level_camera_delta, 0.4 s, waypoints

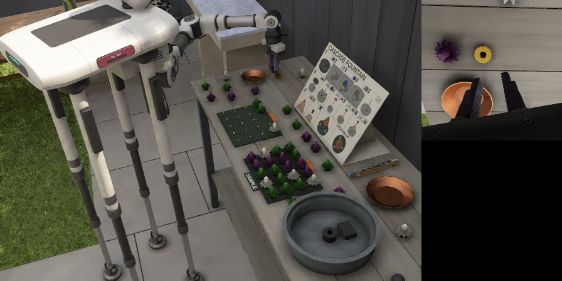R 178 1063 1929, 0 100 -1, 50 -1 -87, 30. Base. Camera 1959, -6 60 80, 99 10 0

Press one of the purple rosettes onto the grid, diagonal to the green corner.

R508515577501503499500 B500500500
